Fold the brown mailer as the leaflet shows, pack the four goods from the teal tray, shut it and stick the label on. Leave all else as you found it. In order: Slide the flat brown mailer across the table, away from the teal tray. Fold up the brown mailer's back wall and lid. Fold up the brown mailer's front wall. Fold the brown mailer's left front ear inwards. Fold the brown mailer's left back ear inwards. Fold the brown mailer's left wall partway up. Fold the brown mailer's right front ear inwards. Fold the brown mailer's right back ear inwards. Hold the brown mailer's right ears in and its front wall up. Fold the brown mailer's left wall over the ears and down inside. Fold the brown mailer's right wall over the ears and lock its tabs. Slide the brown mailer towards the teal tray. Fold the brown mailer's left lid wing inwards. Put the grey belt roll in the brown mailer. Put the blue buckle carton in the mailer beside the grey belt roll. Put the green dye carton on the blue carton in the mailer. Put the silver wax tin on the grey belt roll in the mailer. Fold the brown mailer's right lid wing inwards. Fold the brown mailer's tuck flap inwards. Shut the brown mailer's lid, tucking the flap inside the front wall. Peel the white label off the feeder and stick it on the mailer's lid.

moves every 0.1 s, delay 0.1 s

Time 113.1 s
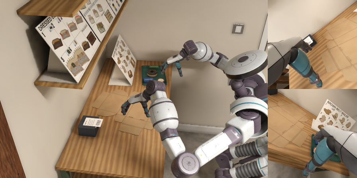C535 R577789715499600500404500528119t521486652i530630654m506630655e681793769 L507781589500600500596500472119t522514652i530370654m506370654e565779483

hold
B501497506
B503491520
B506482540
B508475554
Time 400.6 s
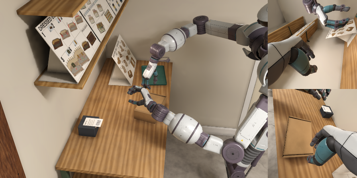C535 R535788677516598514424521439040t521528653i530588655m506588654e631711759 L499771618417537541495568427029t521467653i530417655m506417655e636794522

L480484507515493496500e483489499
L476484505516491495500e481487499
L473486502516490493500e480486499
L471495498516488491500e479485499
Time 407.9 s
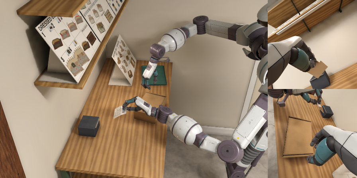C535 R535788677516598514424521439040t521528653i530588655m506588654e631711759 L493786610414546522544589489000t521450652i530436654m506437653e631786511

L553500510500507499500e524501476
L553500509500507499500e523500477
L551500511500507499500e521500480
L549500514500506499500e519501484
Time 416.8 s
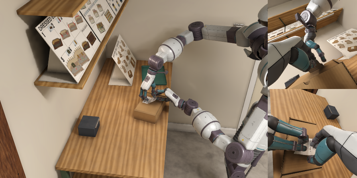C535 R531803663515598513424520438040t521528653i530588655m506589655e622719750 L544799654422548540543588479005t522453653i530428657m506425654e647800522

Rm500504501 Lm500496500
Li500497501m500496500
Lm500496501
Lm500495501
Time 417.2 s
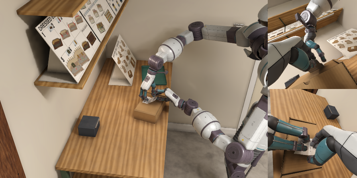C535 R531803663515598513424520438040t521528653i530588654m506589655e622719750 L544799654422548540543588479008t522452653i530425658m506421654e647800522

L498502500i500497501m500495501
Rm500503501 Li500497500
Li500497501
hold
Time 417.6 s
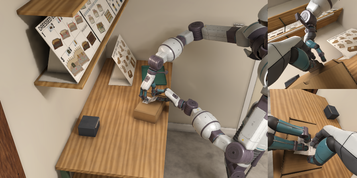C535 R531803663515598513424520438040t521528653i530588654m506589655e622719750 L544799654422548540543588479011t522452653i530424658m506416655e647800522

Li500497501
Li500497501
Ri500511501 L500500500i500497501
L502499499
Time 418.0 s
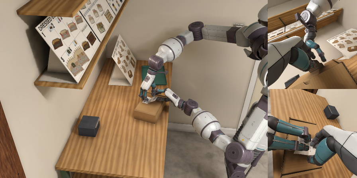C535 R531803663515598513424520438040t521528653i530588654m506589655e622719750 L544799654422548540543588479014t522452653i530419659m506415655e647800522

L503498498i500497500
Ri500511502m500503501 L504497498i500497500
Rm500503501 L506496498i500497500e500499495
Ri500512502 L508496498i500497501e501499494
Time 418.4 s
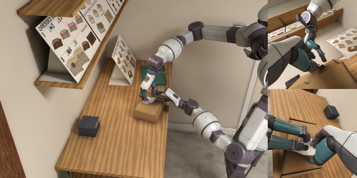C535 R531803663515598513424520438040t521528653i530587654m506588654e622719750 L545799653422548540543588479017t520455654i530419659m506415655e647800521

Rm500502501 L509495497e503499494
Rm500501500 L509495497e504500494
L509494497i500497500e504499494
L510495497i500497500e505500494
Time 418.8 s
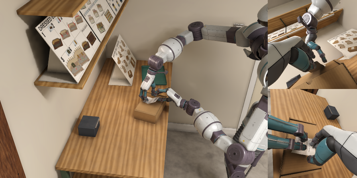C535 R531803662515598512424519438040t521528653i530588655m506589655e622719750 L547798652422548540543588479021t520458654i530416659m506415655e648799520

R501509503 L513493496i501497500e506499492
Ri499511501m500499500 L516494493i501497500e508499489
L520493488t501497499i500497500m500499500e511499485
L521496485i499497500m500498500e514499482
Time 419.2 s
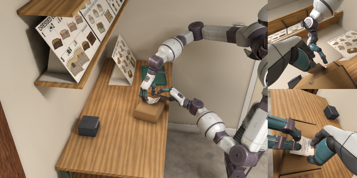C535 R531803663515598512424519438041t521528653i530589655m506589655e622719750 L553795650422548540543588479018t521452653i531413659m506415655e650799516

L524496484i499497500m500497499e517498480
L522494485i500497500e516497481
L515497491i500497500e510498488
L505500497i500497500m500499500
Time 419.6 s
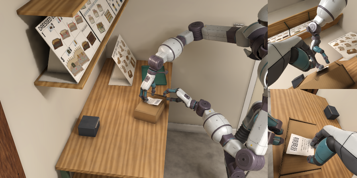C535 R531803663515598512424519438040t521528653i530589655m506589655e622719750 L563793643422548540543588479020t522452653i530409659m506413654e656798509

Ri499510502 Li500497500
Li500497500
Ri499509502 Li500497500
R501509502 L500501497i500497500
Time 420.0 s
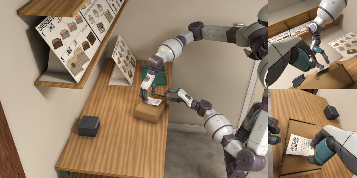C535 R531803663515598512424519438040t521528653i530589655m506589655e622719750 L563793643422548540543588479022t522452653i530405659m506412655e657798507

R502506502i500510501 L503498488i500497500
R503502501 L505496479i500497500
R503499500502501498500i500509501 L507495474i500497500e509489474
R504496499i500506500 L508494473i500497500e509487474
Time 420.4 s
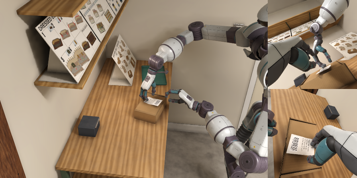C535 R532802663516598512424520438042t521528653i529592655m506589655e622719750 L565792638422548540543588478024t522452653i530402659m506412655e659797503

R506494498501501499500 L508494475i500497500e509487476
R509494496i501497499 L507496480i500497500e508489481
R516498494i501493499 L505499488i500497500
R519502492i500493499 L502501494i500497500
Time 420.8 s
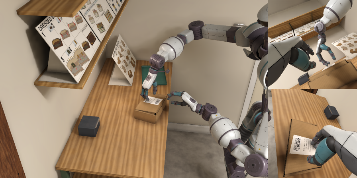C535 R535800662517598513423521439043t521528653i530595655m506589655e622718751 L568789628422548541543588478026t522452653i530398659m506412655e662792493

R516506494i500495500 Li500497500
R510509496 Li500497500
R506511498 Li500497500
R503511498i500499500 Li500497500
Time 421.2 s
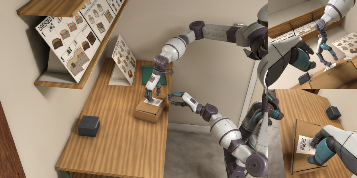C535 R540801659517598513423521440040t521528653i530589655m506589655e624718752 L568789627422548540543588478028t522452653i530394659m506412655e663791492

R502508499 Li500497500
R502506499e499499500 Li500497500
R506505498
R510505497 Li500497500
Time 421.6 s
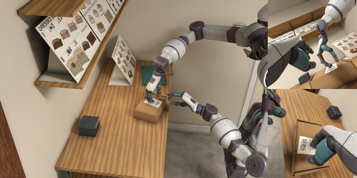C535 R541803659516598513423521440039t521528653i529587654m506588654e624719752 L568789627422548540543588478030t522452653i530390658m506412655e663791492

R513504496
R514504495i501502500
R515504494i501503500 Li500501500
R515504494 Li500502500
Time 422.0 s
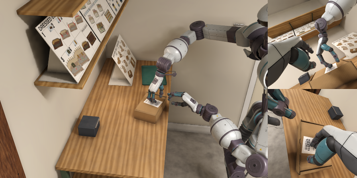C535 R545803657516598513423521440039t521528653i530586654m506588654e625719753 L568790627422548540543588478031t522452653i530388658m506412655e663791492

R513503495i500503501 Li500503500
R511503495i500503501 Li500503500
R508503497 Li500504500
Li500504500
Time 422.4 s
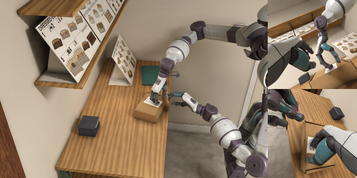C535 R550803655516598513423521440040t521528653i530587654m506588654e627720754 L568789627422548540543588478029t522452653i530392658m506412655e663791492

Li500504500
Ri501503501 Li500504500
Li500504500
Li500503500
Li500503500
hold
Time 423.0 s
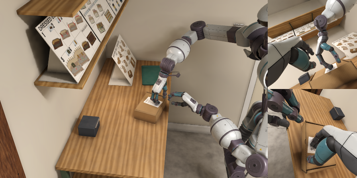C535 R551803655516598513423521440040t521528653i530588655m506588654e627720754 L568790627422548540543588478025t522452653i530400658m506412655e663791492

Ri500503501 L500500499
L501499499
hold
hold
R501504500
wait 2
R501498500
